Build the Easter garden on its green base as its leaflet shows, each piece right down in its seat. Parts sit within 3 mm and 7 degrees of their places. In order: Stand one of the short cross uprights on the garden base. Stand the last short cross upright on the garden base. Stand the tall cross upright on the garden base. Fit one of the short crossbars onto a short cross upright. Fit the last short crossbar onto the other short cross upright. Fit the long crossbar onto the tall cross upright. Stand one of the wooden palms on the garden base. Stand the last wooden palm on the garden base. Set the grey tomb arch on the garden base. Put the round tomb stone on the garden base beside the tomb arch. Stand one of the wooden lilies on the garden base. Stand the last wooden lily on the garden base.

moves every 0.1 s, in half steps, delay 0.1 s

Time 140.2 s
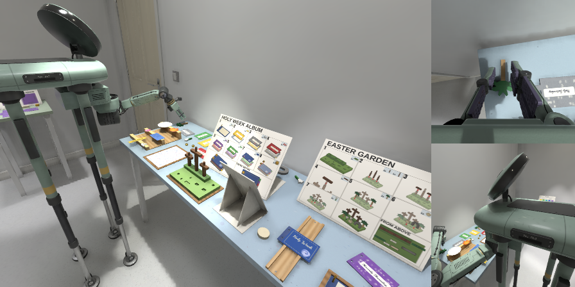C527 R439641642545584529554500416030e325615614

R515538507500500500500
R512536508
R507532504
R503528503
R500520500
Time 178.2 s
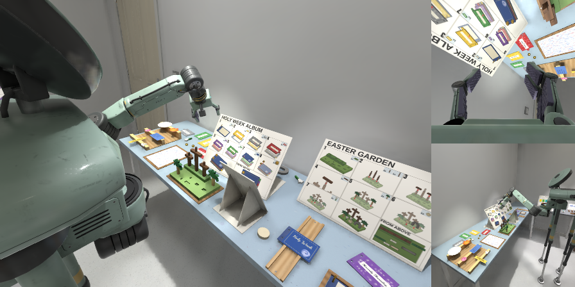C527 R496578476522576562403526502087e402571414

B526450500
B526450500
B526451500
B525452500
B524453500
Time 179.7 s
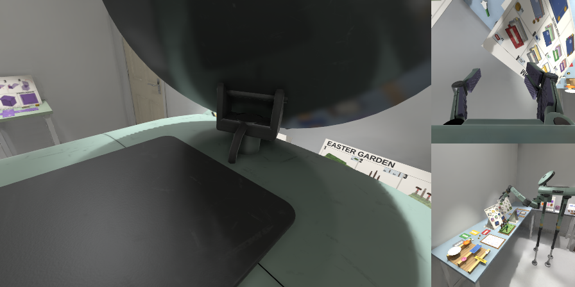C527 R574578448522576561403526502087e483571386

B520463500
B519465500
B518466500
B516468500
B516469500
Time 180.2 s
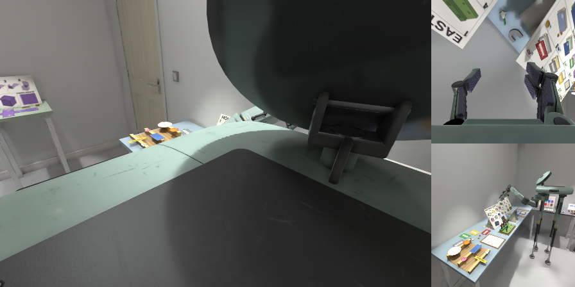C527 R591578442522576561403526502087e499571380

B515470500
B514473500
B514474500
B513477500
B511478500
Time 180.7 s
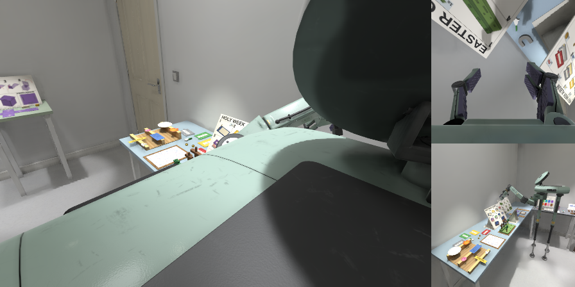C527 R606578437522576562403526502087e514571375

B510480500
B509481500
B509484500
B508486500
B506489500
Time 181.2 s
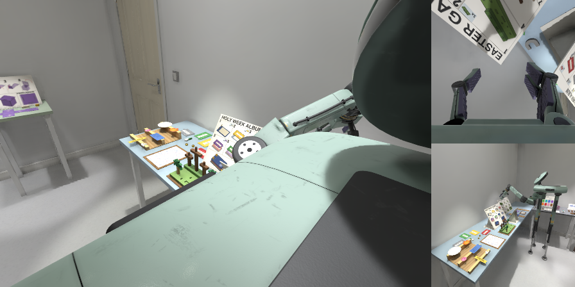C527 R617578433522576562403526502087e525571371

B505490500
B504492500
B503494500
B502497500
hold
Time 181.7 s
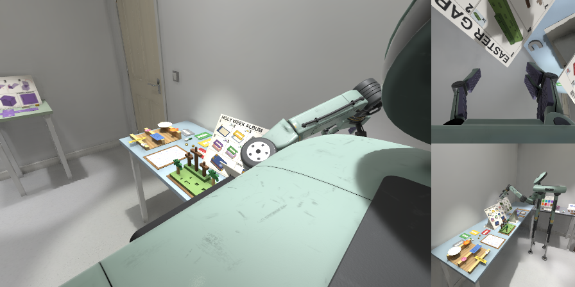C527 R621578431522576561403526502087e530571369

hold
hold
hold
R495504512497498500500
R489510528493494499500
R478520555484490500500
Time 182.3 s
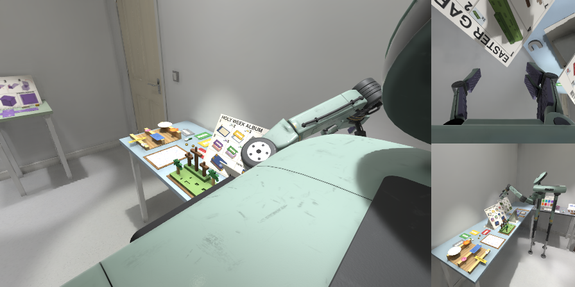C527 R621579433521577561403526501087e531571369

R471526573479486500500
R464530588474482499500e541500520
R461532593474480499500e548498521
R460532595476480500500e561498524
R461536593476480503500e574500525
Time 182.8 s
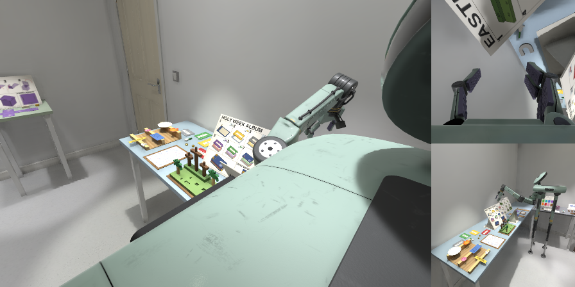C527 R611587456513589544405524480087e543573375

R459546587479476506500e578502523
R459558575482474508500e576506519
R459574560488472511500e559518517
R458584548493472515500e546526514
R462590538494472516500e538532511
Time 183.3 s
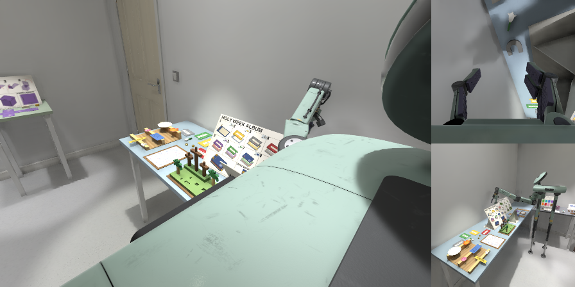C527 R601603473499595531411513457087e560576380

R465594531495470515500e532538512
R474590517499472513500e512538510
R480592504501472514500e499540507
R487588497502474513500
R493588496502476510500
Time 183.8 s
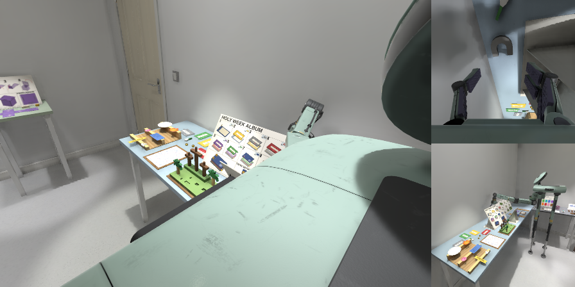C527 R594627477480594526424502436087e564586383

R497578500502482507500
R502566504502490504500
R503546505
R500530506
R502512504
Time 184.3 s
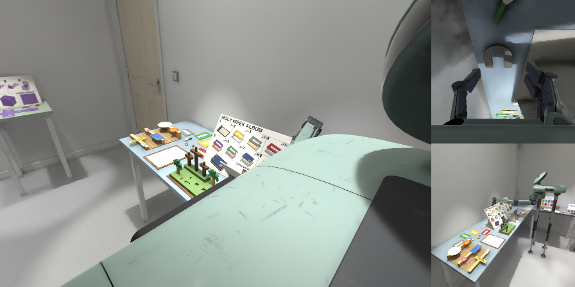C527 R594641477475593525429500429087e565593384

hold
hold
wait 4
R502516504500500500496
R505530510
R506538511
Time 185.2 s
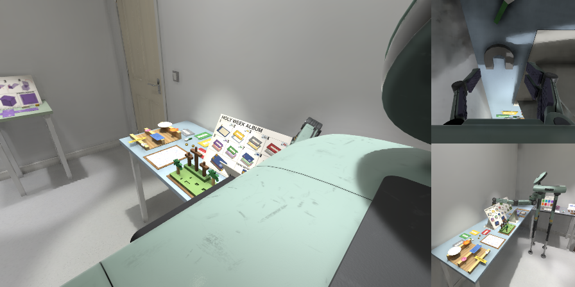C527 R595644478475593525429500429085e567595384

R506534511502498501500
R505530507
R503528503
R500520500
R498512499
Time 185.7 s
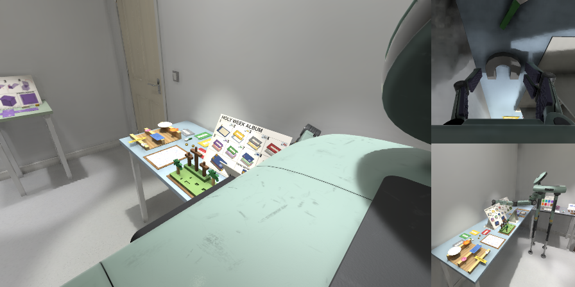C527 R596652480474593525430500429083e570599384

R500506500
hold
hold
R500500500500500500460
R498500499500500500460
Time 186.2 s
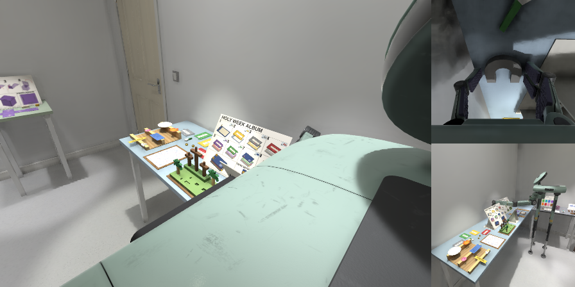C527 R596654480474593525430500429083e570600384

R500500500500500500460e498490499
R500500500500500500460e500492500
R500502500500500500460
R500500500500500500490
R500500500500500500490
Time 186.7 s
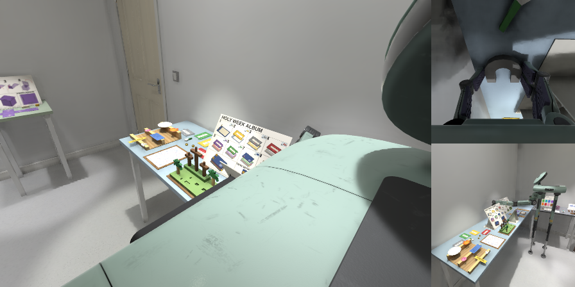C527 R596653480474593525430500429071e570599384

R500500500500500500490
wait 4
R498490499
R497476495
R494454489
R490436484
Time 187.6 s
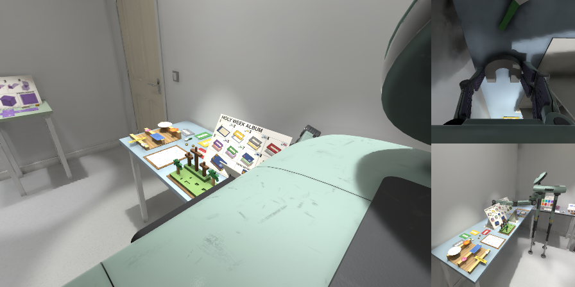C527 R595651479474593525430500429071e569598384

R490422484498504499500
R488418490500508497500
R486412504503516497500e477456493
R483410517503526497500e485450490
R487406521504534498500
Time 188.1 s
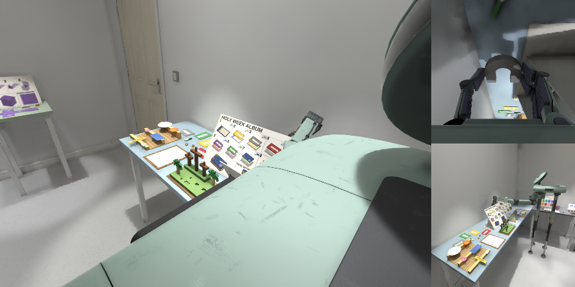C527 R592630478478593529424502435071e561586382

R495412515506538500500
R510416504504538501500
R521420494504540501500
R529426485505538504500
R533434481506538505500
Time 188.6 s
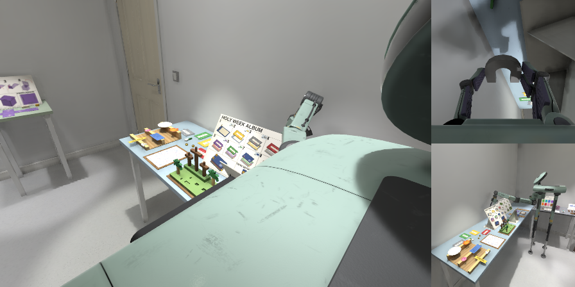C527 R594608479489592538407504464071e558577380

R534444476506538505500e475472486
R534456474507538504500
R535462469509538505500
R537466466510538506500
R537466466510538506500
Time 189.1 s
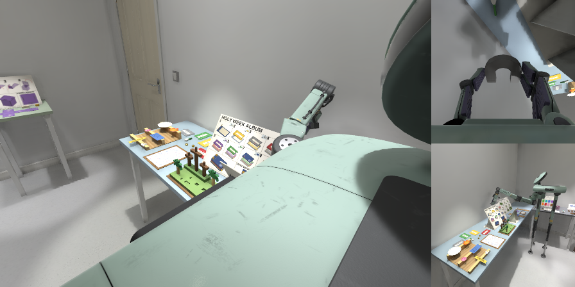C527 R603595472499589546400500497071e550572377

R536466468512538508500
R533468468511536509500
R537466466513536509500e478486489
R537466466513536509500
R536466468515534510500
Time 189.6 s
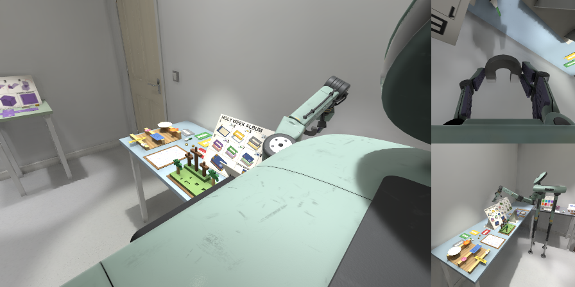C527 R612586464509583555405490529071e544570374

R536466468515534510500
R536466468516534512500
R533466468516532512500
R531470471516530512500e489486491
R524478478511522509500
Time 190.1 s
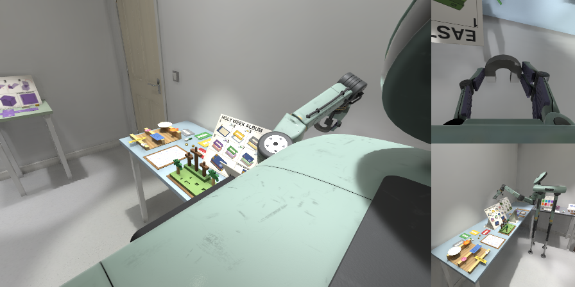C527 R621577455518576563419475553071e540568372

R517484486508514507500
R508494494503506503500
hold
R500500500500502500500
hold
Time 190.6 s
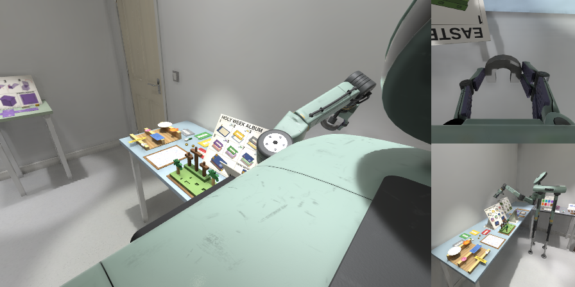C527 R624575453521574564425469559071e540567372

hold
hold
B498502500
B495505500
B491509500
B487512500
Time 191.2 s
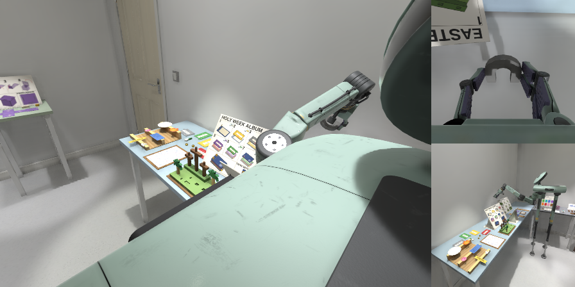C527 R623575453521574564426469559071e539567372

B483516500
B479520499
B476523499
B473526499
B470529500
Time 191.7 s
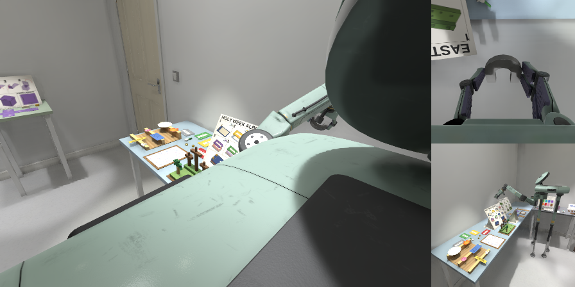C527 R609575453521574564426469559071e523567372

B467532500
B464535500
B461538499
B459540499
B457542499
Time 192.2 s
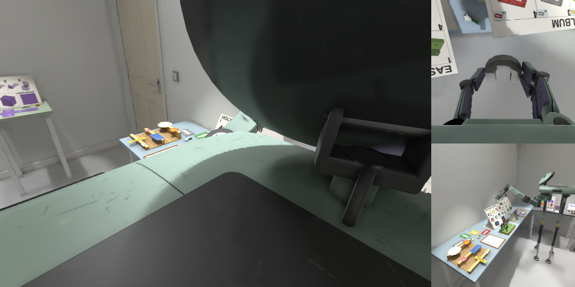C527 R584575453521574564426469560071e497567373

B455543499
B454544499
B453545499
B452546499
B450548499
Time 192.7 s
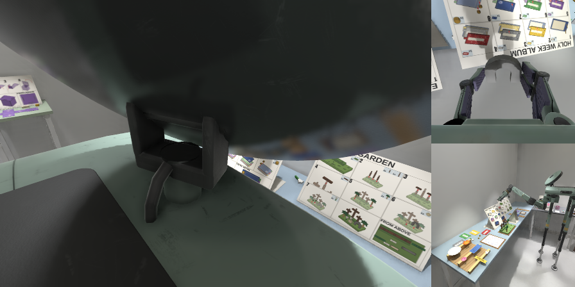C527 R552575454521574564426469560071e464567373

B450549499
B450548499
B451547499
B451547499
B453545499
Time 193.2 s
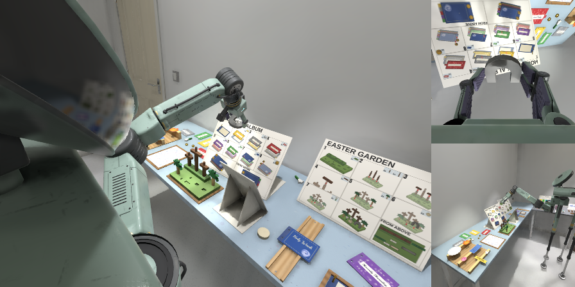C527 R517575454522574564426469560071e429567374

B454544499
B456542500
B458541500
B459540499
B461538499
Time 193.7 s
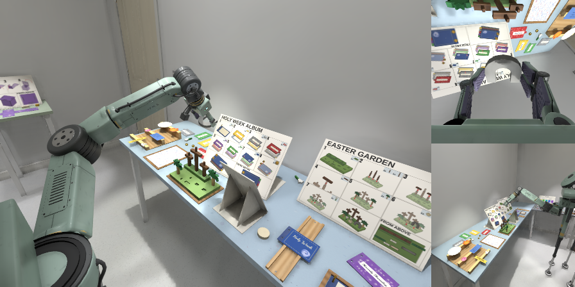C527 R486575455522574564426469560071e398567375

B464535499
B466532499
B470529499
B473525500
B476523500
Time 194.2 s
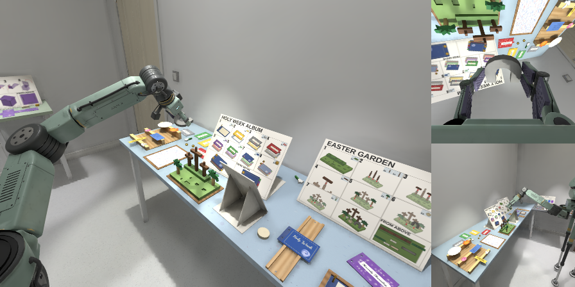C527 R464575455522574564426470561071e379567376

B480520500
B484516500
B488512500
B491508500
B495505500
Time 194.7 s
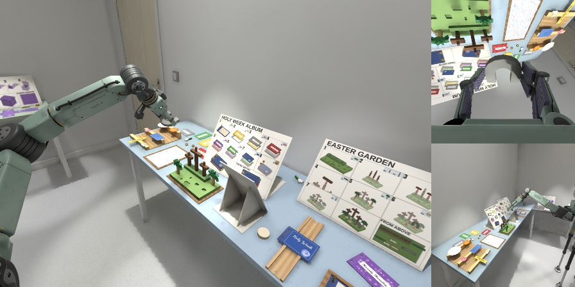C527 R450575456522574564426469561071e364567376

hold
hold
hold
hold
hold
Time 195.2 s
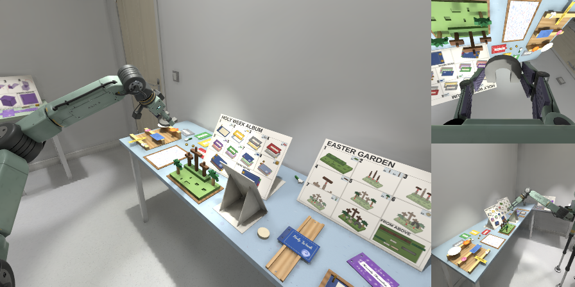C527 R449575456522574564426469560071e363567376

hold
R501502498500504503500
R504504498503510505500
R505510497506520511500
R507514495508528515500
R510514495510532516500
